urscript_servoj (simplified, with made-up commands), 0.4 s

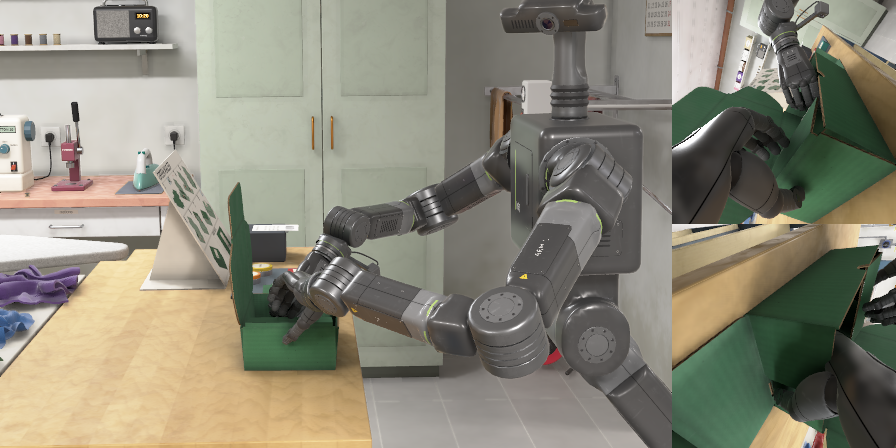R joints 46 48 -60 111 50 -47 -55, 502 -143 22, 72 -10 -68, -6 98 -21, 0, tips 12 42 123, 21 57 125, 4 54 124, -12 50 121, -27 53 109. L joints 43 48 -54 105 98 -31 -70, 485 75 76, 50 -41 -76, 2 89 -46, 48, tips 15 -15 124, 21 -79 126, 4 -77 125, -13 -77 122, -28 -79 109. Torso joints 315. Base. Camera 436 1831 581, -2 -98 -19, -100 2 -1
right: servoj([0.8039, 0.8452, -1.0531, 1.9410, 0.8665, -0.8180, -0.9644])
right: rq_move(255)
right: set_thumb([0.012, 0.042, 0.123])
right: set_index([0.021, 0.057, 0.125])
right: set_middle([0.004, 0.054, 0.124])
right: set_ring([-0.012, 0.050, 0.121])
right: set_little([-0.027, 0.053, 0.109])
left: servoj([0.7583, 0.8366, -0.9422, 1.8357, 1.7186, -0.5430, -1.2190])
left: rq_move(129)
left: set_thumb([0.015, -0.015, 0.124])
left: set_index([0.021, -0.079, 0.126])
left: set_middle([0.004, -0.077, 0.125])
left: set_ring([-0.013, -0.077, 0.122])
left: set_little([-0.028, -0.079, 0.109])
set_torso([0.315])
set_base([0.000, 0.000, 0.0000])

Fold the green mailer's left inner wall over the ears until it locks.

right: servoj([0.8087, 0.8405, -1.0708, 1.9200, 0.8727, -0.8133, -0.9702])
right: set_thumb([0.014, 0.062, 0.115])
right: set_index([0.020, 0.044, 0.120])
right: set_middle([0.005, 0.050, 0.122])
right: set_ring([-0.012, 0.049, 0.120])
right: set_little([-0.028, 0.053, 0.109])
left: servoj([0.8864, 0.8121, -1.0953, 1.8981, 1.2368, -0.6038, -0.8557])
left: rq_move(180)
left: set_thumb([0.015, -0.024, 0.124])
left: set_index([0.021, -0.076, 0.125])
left: set_middle([0.004, -0.076, 0.124])
left: set_ring([-0.013, -0.074, 0.122])
left: set_little([-0.028, -0.076, 0.109])
set_base([0.000, 0.000, 0.0004])
